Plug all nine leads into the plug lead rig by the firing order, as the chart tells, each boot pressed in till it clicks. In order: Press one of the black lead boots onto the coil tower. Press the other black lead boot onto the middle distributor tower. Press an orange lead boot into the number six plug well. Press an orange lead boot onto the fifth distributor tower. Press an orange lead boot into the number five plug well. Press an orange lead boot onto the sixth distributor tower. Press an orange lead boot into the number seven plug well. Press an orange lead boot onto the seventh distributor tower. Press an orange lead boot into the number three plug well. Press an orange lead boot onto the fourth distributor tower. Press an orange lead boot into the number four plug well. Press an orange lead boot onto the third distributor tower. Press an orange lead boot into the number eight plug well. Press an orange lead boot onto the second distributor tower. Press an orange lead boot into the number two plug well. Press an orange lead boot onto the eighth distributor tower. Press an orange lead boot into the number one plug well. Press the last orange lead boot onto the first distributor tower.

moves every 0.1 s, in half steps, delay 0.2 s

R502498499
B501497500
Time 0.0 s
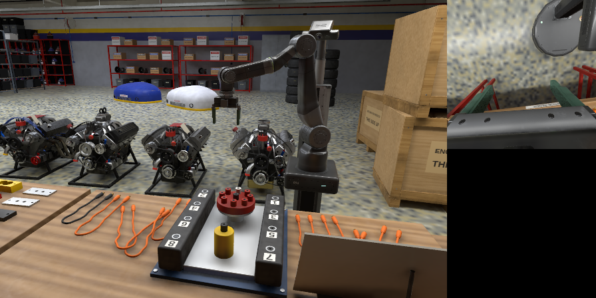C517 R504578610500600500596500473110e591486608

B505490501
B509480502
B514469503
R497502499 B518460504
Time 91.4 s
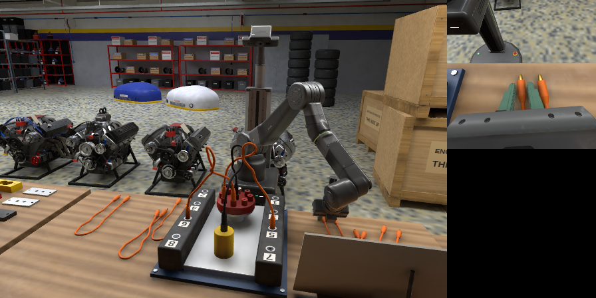C517 R595643497508575566599500489014e575532522

R498496502
R498482502496500499500
R498464500492498500500
R497438497485498499500
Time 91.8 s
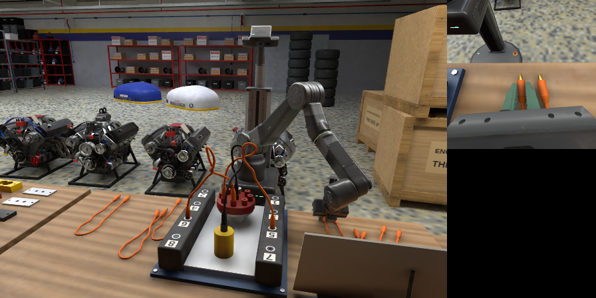C517 R595643497508575566599500489014e574531523

R498416490479496498500
R496400480471494498500
R494396473465492497500
R490392463458492497500
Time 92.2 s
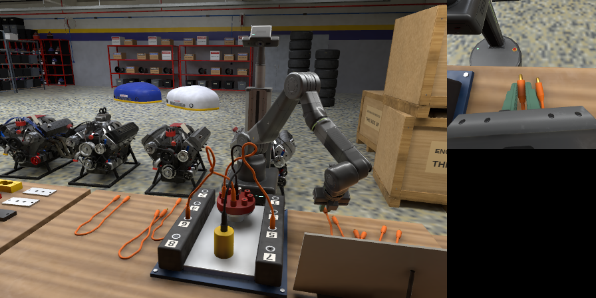C517 R595628495507583556600497491014e570518534

R486390456456492497500
R484388454454492498500
R482388453452492498500
R480386453452492498500
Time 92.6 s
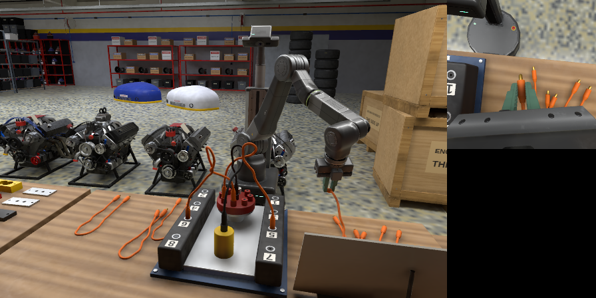C517 R592605486507596528600494498014e562505551

R478386454452492496500
R480386455452492496500
R480384455452492498500
R480382453452492498500
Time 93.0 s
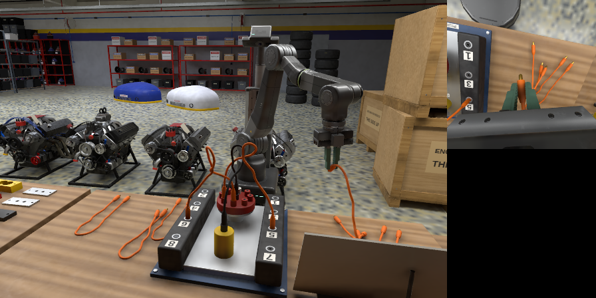C517 R588580476508599494599492507014e554497566

R480382453452490496500
R480382455452490496500
R480380455452492498500
R480384457454492498500
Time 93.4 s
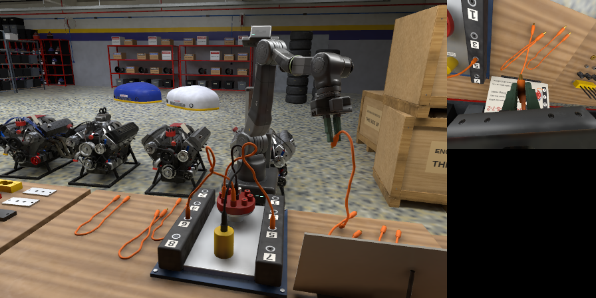C517 R584555465512591460598494517014e547493577

R483392461458492497500
R487416470467494497500
R490444482477498497500
R494472493487500499500
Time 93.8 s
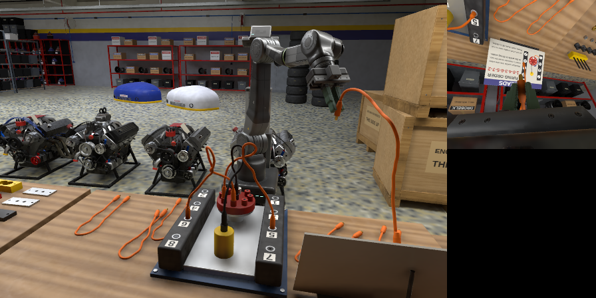C517 R581531456517574435597499524014e543492583

R498490498
hold
hold
hold
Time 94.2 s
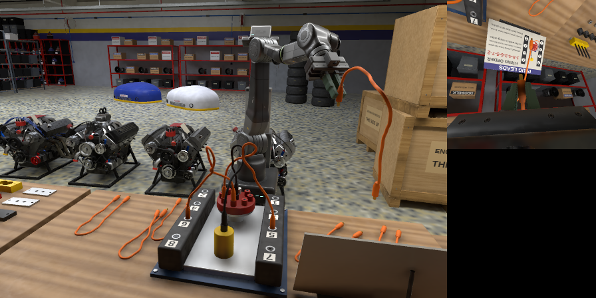C517 R580525454517569429597500524014e543491584

hold
hold
hold
hold
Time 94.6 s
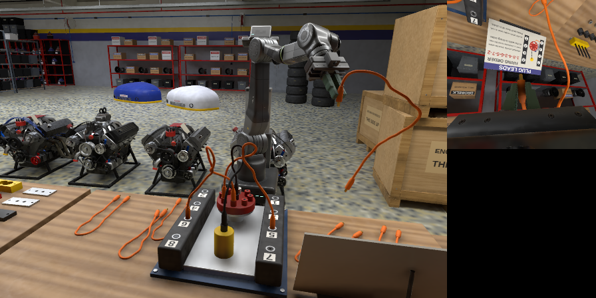C517 R580525454517569429597500524014e543491584

hold
hold
hold
hold
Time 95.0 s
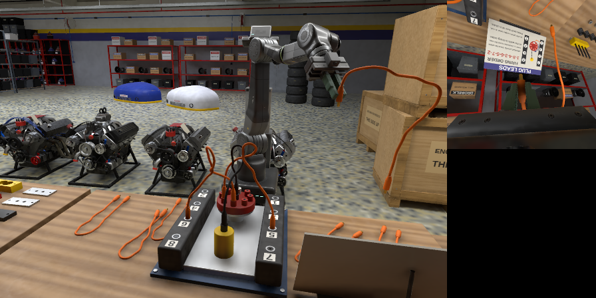C517 R580525454517569429597500524014e543491584

hold
hold
hold
hold
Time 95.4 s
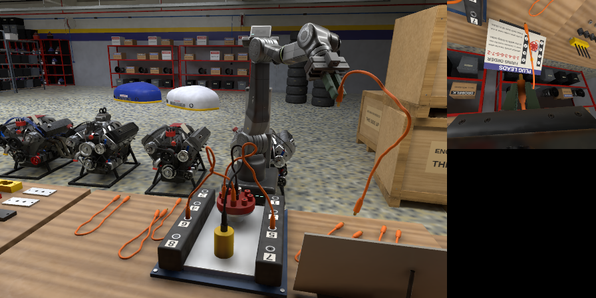C517 R580525454517569429597500524014e543491584

hold
hold
hold
hold
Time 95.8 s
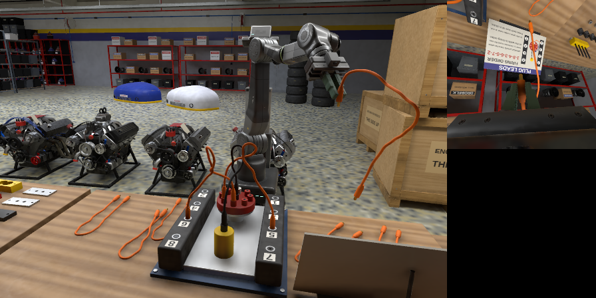C517 R580525454517569429597500524014e543491584

hold
hold
hold
hold
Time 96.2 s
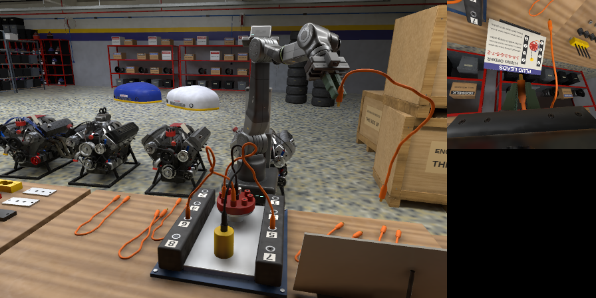C517 R580525454517569429597500524014e543491584

hold
hold
hold
hold
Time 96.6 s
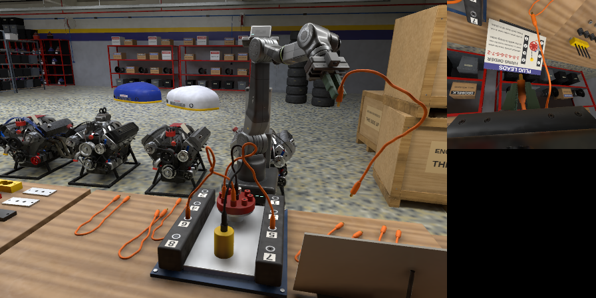C517 R580525454517569429597500524014e543491584

hold
hold
hold
hold
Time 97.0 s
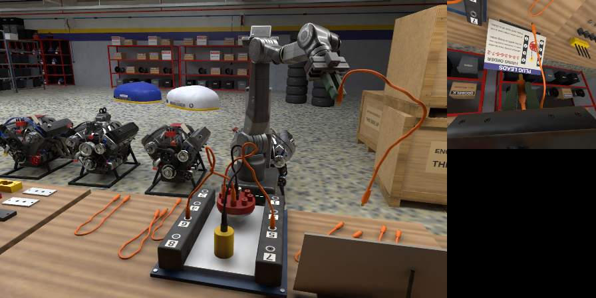C517 R580525454517569429597500524014e543491584

hold
hold
hold
hold
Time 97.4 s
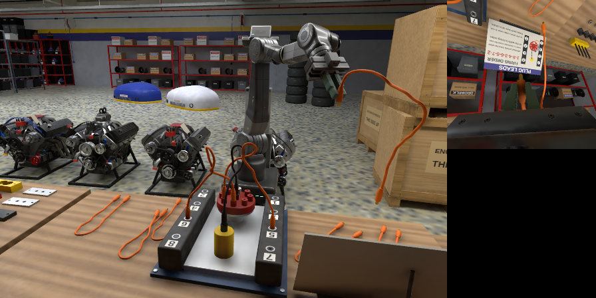C517 R580525454517569429597500524014e543491584

hold
hold
hold
hold
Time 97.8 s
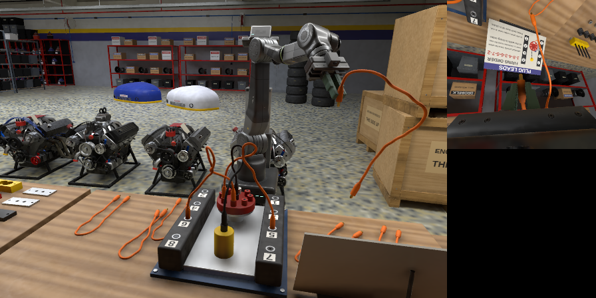C517 R580525454517569429597500524014e543491584

hold
hold
hold
hold
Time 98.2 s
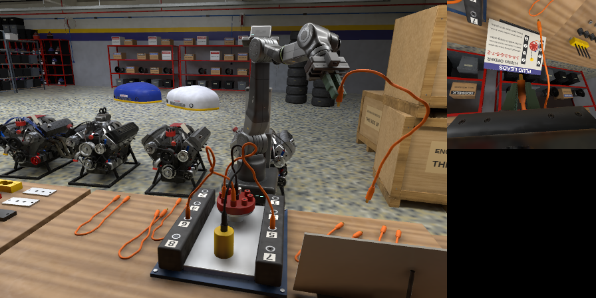C517 R580525454517569429597500524014e543491584

hold
hold
hold
hold
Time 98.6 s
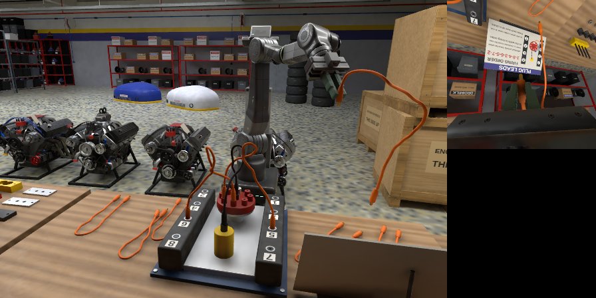C517 R580525454517569429597500524014e543491584

hold
hold
hold
hold
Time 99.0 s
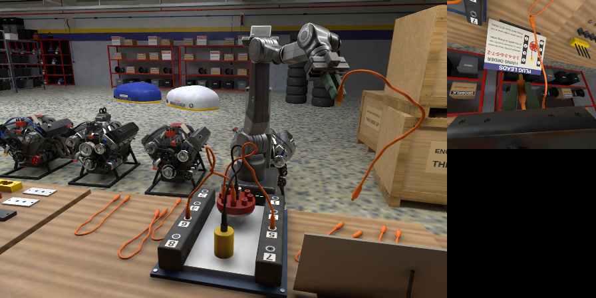C517 R580525454517569429597500524014e543491584

hold
hold
hold
hold
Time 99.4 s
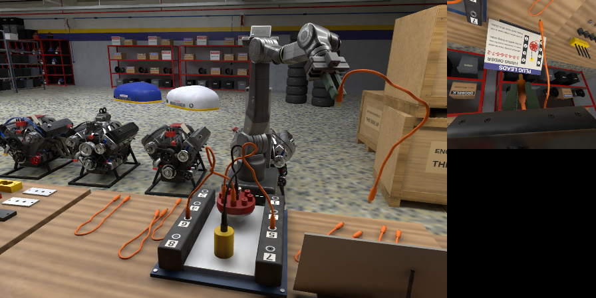C517 R580525454517569429597500524014e543491584

hold
hold
hold
hold
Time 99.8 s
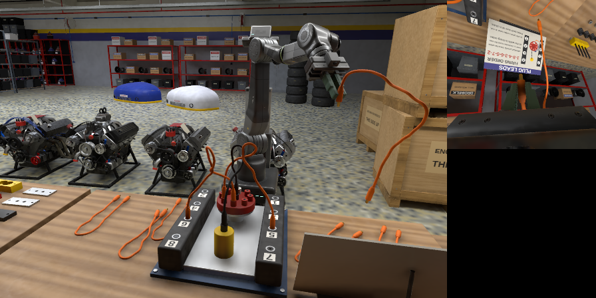C517 R580525454517569429597500524014e543491584

hold
hold
hold
hold
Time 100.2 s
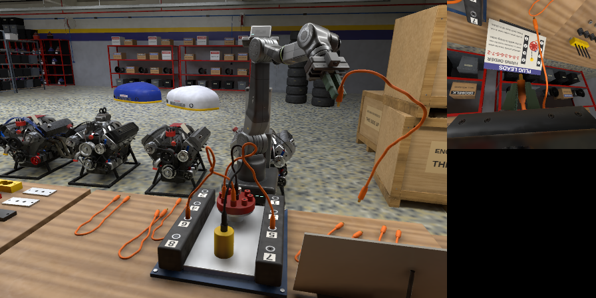C517 R580525454517569429597500524014e543491584

hold
hold
hold
R494518491500508498500
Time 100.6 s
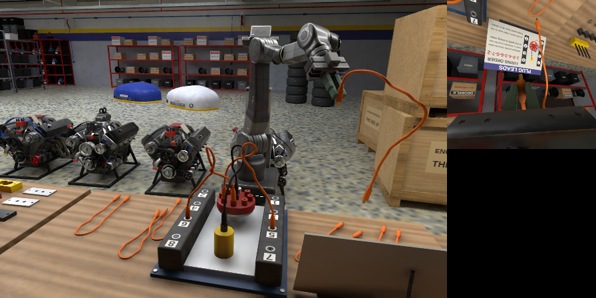C517 R580525454517569429597500524014e543491584

R487542480500518498500
R480568465500530500500
R475584458500540500500
R472596455500542500500
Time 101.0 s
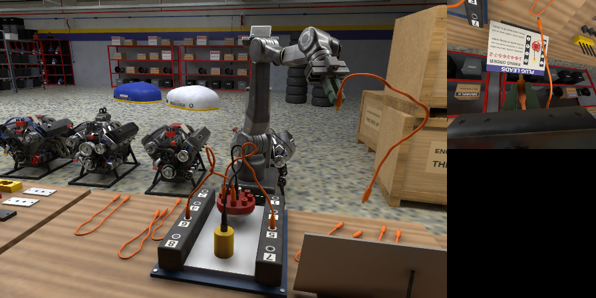C517 R578532451511569428599500515014e545492580

R473600459500540500500
R479606470500532500500
R487610480500520500500
R488614490500512500500
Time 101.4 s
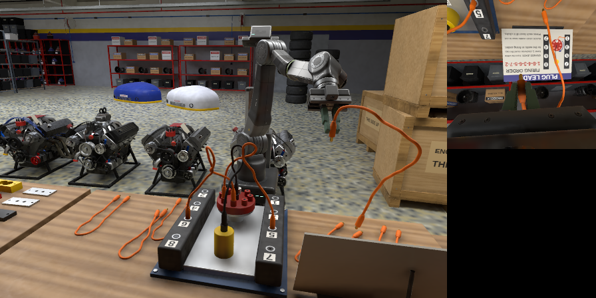C517 R572553442489569429599500485014e551496567

R485614495500508498500
R470606492498512498500
R452596486498520500500
R438590479500526500500
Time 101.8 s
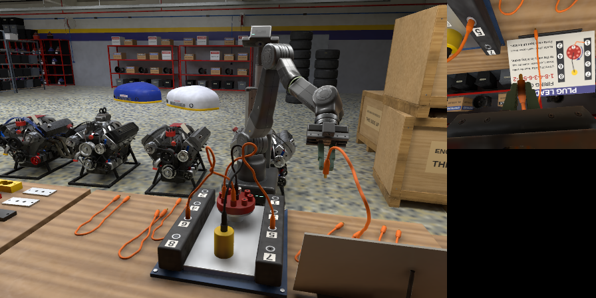C517 R570578439482569430597500475014e555500557

R427584475500530500500
R425580473500530500500
R427574473500528500500
R431562474498522500500
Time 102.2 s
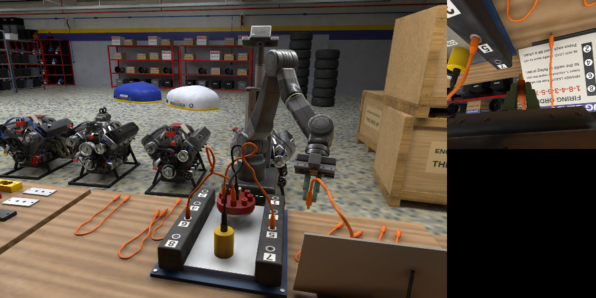C517 R556598434468569435590500456014e555508543

R437548475498514500500
R443536475
R448530477
R457522483
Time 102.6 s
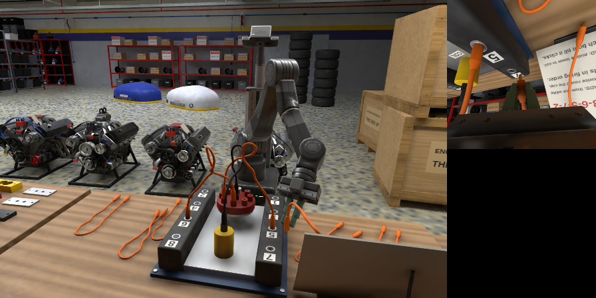C517 R541612427459569440583500444014e552515531

R471512488
R487504495
hold
hold
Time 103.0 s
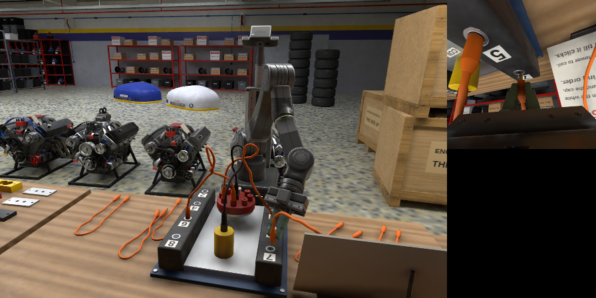C517 R534616424459569441583500444014e550517528

hold
hold
hold
hold
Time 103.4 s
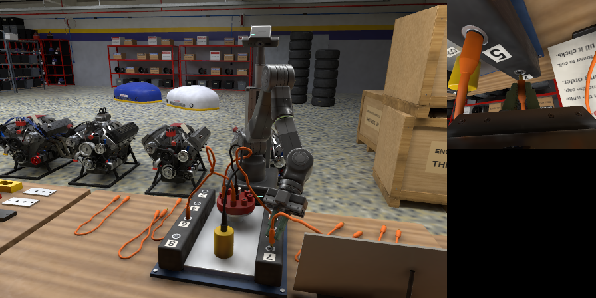C517 R534616423459569441583500444014e550517528

hold
R496502501
R494506501496500499500
R494508501
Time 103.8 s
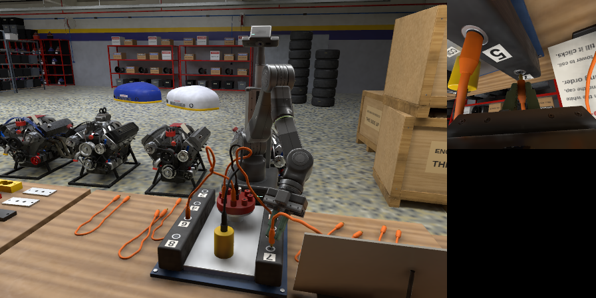C517 R533616423459569441583500444014e549518528

R496510501
R498510500496500501500
R500512500
R500514500
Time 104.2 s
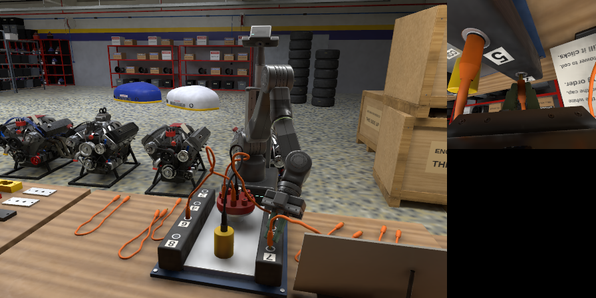C517 R533618423459569440583500444014e549518527

R500518500498500498500
R498518502
R498520502
R498522502
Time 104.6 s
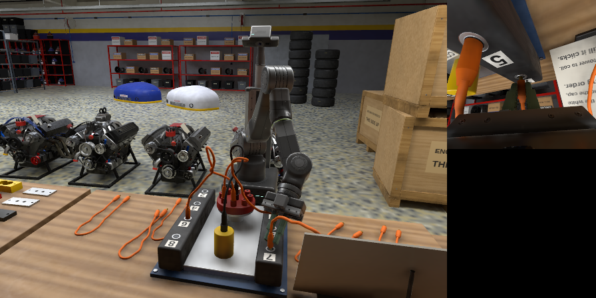C517 R533620423460568439583500445014e549519526

R498526502
R498528500
R498532500
R498532500
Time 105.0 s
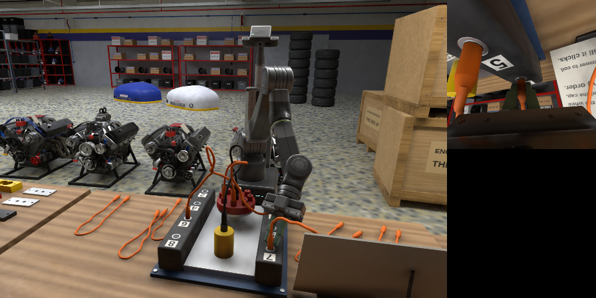C517 R533621423459568439583500445014e548520525

R498534500
R498538500
R500502498500500500500
R498502498502502498500
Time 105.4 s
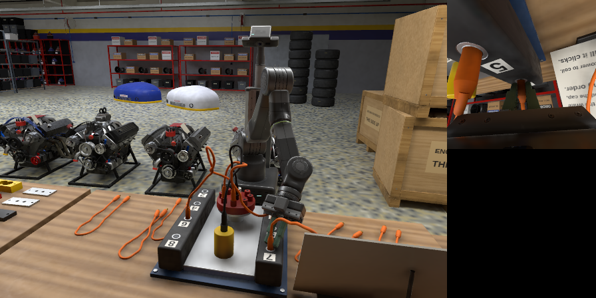C517 R533621423459566438583500445014e548520524

hold
hold
hold
hold
R498498502500500500500
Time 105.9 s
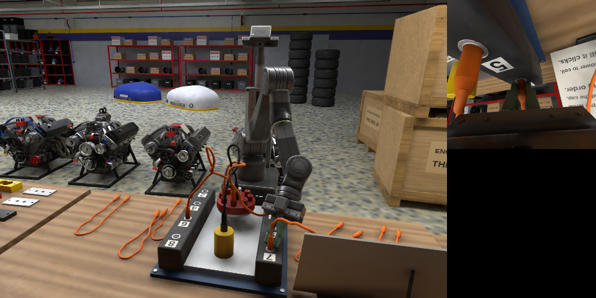C517 R533621423459568439583500445014e549520525

hold
hold
hold
R498498502500500500500
hold
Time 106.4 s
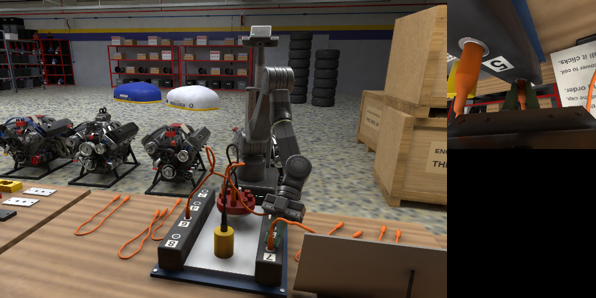C517 R533621423460569440584501445014e549519525

hold
hold
hold
R498498502496500501511
hold
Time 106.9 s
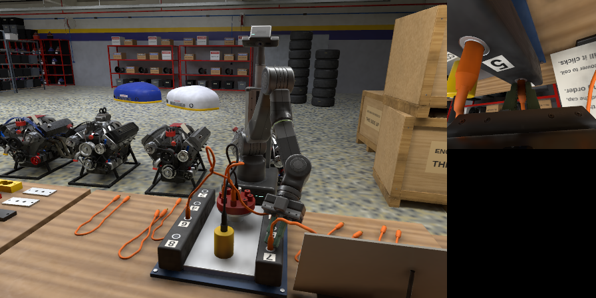C517 R533621423460570441584502446014e549519525

hold
hold
hold
hold
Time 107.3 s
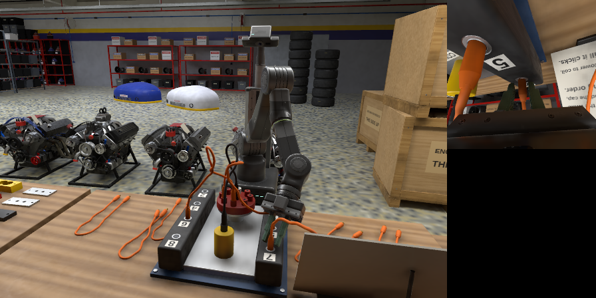C517 R533621424460570441584502446025e549519526

hold
R503488505493504497500
R509470512491506498500
R519444522495502497500
R530422526499500494504
R540404516501500487500
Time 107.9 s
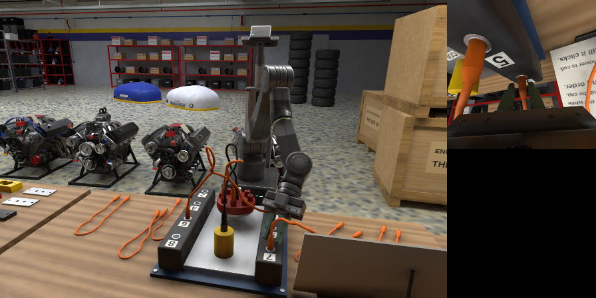C517 R534617425459569440583500444025e550515530

R549408502506500480507
R553446489512500473500
R551492481515498466500
R547550480516496460500
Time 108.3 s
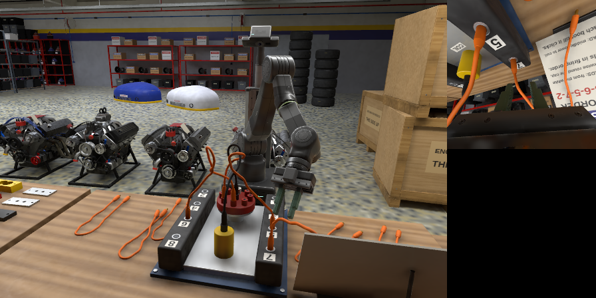C517 R543598427468575442582492444032e552509539

R541592483517498455500
R538614486517498455500
R536610488516498460500
R529586494511498467500
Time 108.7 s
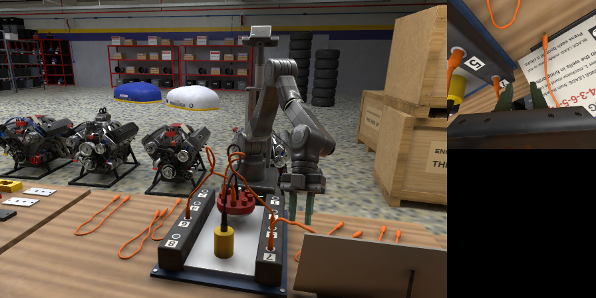C517 R554612422494588452578475443032e553517529

R520558496509498476500
R508528500505498487500
hold
hold
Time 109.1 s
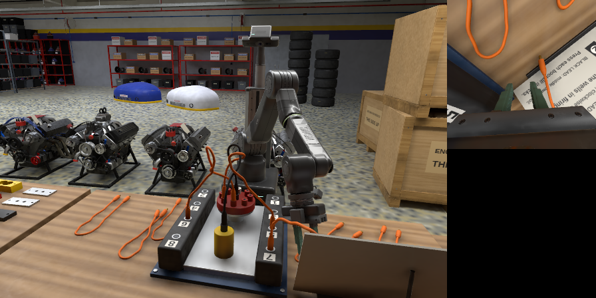C517 R559629420514590460572463442032e552524521

hold
R519504492506498501500
R541512481512494499500
R561520470516490501500
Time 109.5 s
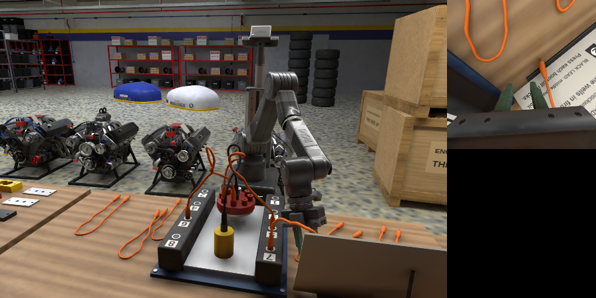C517 R560629420514591460572463442032e552525520

R566526465518490500500
R550532465516492501500
R526534468510494500500
R507528476
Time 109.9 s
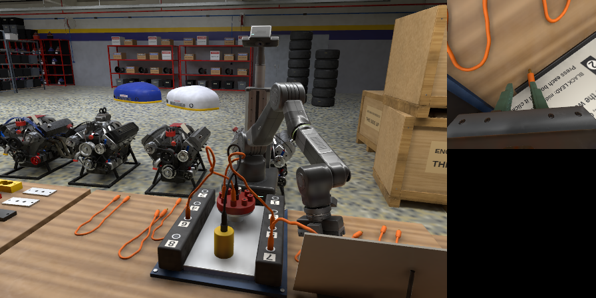C517 R573634413516595473576471442032e559539511

R499522484
R496510493
R498502498
hold
